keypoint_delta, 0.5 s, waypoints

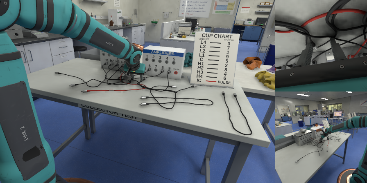R 9 343 915, 16 77 62, -97 0 25, 44. Camera 364, 1 43 90, 100 -3 0

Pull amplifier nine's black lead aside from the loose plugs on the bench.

R508486462504468527541468525
